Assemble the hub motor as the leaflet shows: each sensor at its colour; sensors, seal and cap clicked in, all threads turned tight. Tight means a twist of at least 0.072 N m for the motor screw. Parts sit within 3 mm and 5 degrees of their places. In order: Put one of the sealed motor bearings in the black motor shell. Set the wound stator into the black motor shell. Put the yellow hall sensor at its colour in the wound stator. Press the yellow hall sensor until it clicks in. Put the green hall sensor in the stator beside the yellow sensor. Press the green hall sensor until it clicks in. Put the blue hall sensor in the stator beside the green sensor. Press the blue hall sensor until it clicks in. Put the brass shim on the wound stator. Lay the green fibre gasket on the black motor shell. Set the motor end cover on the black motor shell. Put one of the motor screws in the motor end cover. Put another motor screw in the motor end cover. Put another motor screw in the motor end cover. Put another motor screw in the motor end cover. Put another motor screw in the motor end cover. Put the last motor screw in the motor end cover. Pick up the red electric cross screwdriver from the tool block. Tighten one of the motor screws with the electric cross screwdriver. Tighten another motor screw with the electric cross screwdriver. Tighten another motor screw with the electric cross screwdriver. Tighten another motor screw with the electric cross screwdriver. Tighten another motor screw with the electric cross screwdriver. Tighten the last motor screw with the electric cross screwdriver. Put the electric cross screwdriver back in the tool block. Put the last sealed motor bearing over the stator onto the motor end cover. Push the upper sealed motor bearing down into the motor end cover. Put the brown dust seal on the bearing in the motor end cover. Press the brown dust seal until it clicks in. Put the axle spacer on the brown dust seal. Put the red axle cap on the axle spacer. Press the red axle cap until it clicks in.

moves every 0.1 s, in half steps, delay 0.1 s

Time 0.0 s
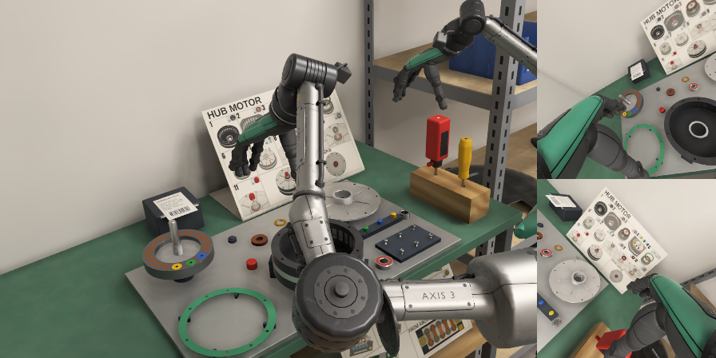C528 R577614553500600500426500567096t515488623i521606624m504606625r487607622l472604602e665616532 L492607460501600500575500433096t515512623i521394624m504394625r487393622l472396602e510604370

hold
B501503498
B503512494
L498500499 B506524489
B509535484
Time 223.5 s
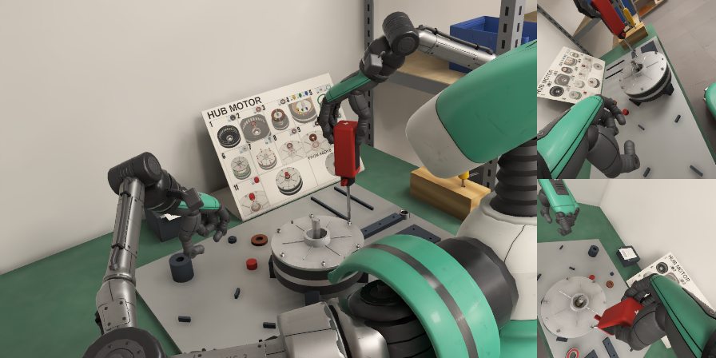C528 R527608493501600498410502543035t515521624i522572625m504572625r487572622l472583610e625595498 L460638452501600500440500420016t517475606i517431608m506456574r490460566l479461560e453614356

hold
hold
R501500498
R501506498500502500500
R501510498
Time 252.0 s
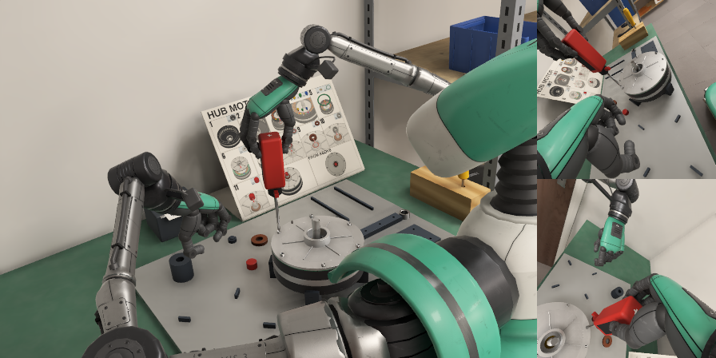C528 R491608490497600504405499468034t522523624i520573626m503571625r487568621l472583610e590596493 L460638452501600500440500420016t517475606i517431608m506456574r490460566l479461560e453614356

R500460472502528501500t494541482
R501468452501552498500e521460497
R503476440501566498500t494541482i501474492
R502486437500570500500
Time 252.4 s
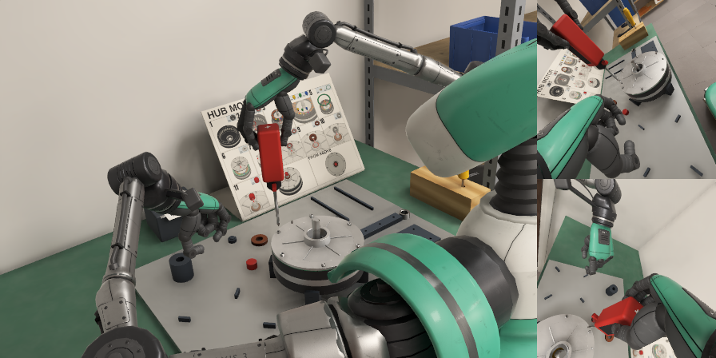C528 R491601480500600506400499507035t516522624i521572626m503572625r487570622l472583610e592588492 L460638452501600500440500420016t517475606i517431608m506456574r490460566l479461560e453614356

R501498439500568500500
R500506440500564500500i499477492m501486495
R500512453500544500500
R500516472
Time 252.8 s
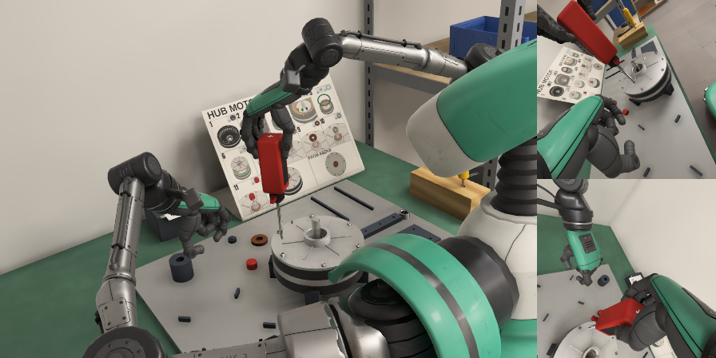C528 R491603470501600506409499542036t513521624i522571625m504572625r487572622l472583610e589581488 L460638452501600500440500420016t517475606i517431608m506456574r490460566l479461560e453614356

R502512488e501496498
R501506498t503543482i499478493r502491497
R502500501500500500500
R500500500
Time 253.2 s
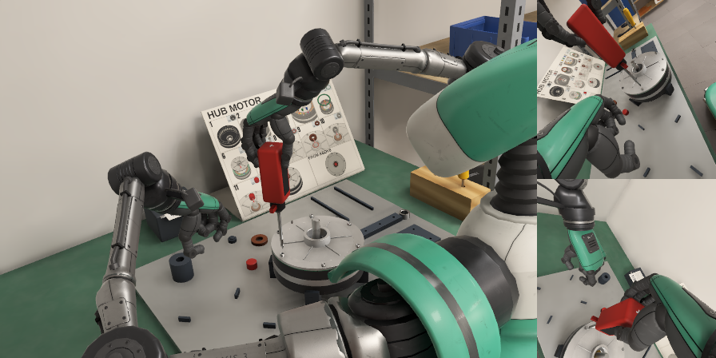C528 R491605469501600505410499544035t511521624i522571625m504572625r487571622l472583610e589580488 L460638452501600500439500420016t517475606i517431608m506456574r490460566l479461560e453614356

Rt505542483i498478493r501493498
R501498498
hold
hold
R498500499t507542483
